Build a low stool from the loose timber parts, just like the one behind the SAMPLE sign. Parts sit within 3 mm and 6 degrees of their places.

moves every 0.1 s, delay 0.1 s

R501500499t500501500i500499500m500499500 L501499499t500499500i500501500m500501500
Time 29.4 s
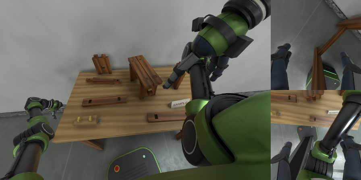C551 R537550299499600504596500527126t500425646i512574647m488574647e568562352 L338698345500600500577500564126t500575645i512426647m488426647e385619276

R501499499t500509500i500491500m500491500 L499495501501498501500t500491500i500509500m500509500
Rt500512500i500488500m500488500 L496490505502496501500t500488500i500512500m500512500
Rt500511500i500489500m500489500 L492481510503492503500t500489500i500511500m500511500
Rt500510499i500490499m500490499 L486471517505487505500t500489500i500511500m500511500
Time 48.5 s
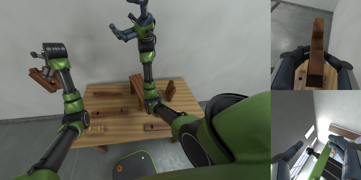C551 R483523341440445442441579486066t500458645i512541647m488541647e523637317 L367599358435573481473500596020t500519644i512482645m488482646e423622295

R422589576454524491500
R424603566458523485500
R429613552463521480500
R436613539468518478500
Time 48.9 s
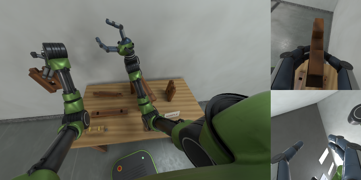C551 R461546365428432484440572465066t500458645i512541647m488541647e523646304 L367599358435573481473500596020t500519644i512482645m488482646e423622295

R450597526475514480500
R464573515482510484500
R479544508489506489500
R490522503
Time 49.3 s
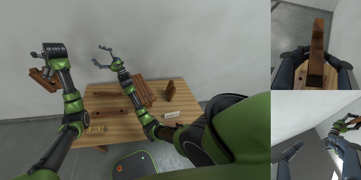C551 R443578376416449516448571452066t500458645i512541647m488541647e525652291 L367599358435573481473500596020t500519644i512482645m488482646e423622295

hold
hold
hold
hold
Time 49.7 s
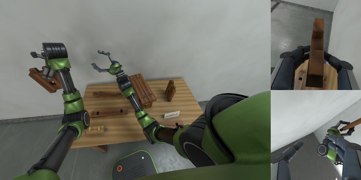C551 R440584378414454521450571450066t500458645i512541647m488541647e525653290 L367599358435573481473500596020t500519644i512482645m488482646e423622295

hold
hold
R502498499
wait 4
R500501501499500499500
R496507507496501497500
R490517516492502493500
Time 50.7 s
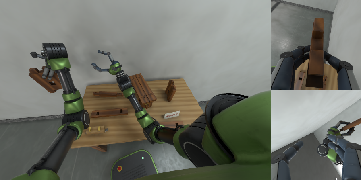C551 R440584378413455521451571449066t500458645i512541647m488541647e525653290 L367599358435573481473500596020t500519644i512482645m488482646e423622295

R483530526488504488500
R478543535483505483500
R475558542478506478500
R474572545474506474500
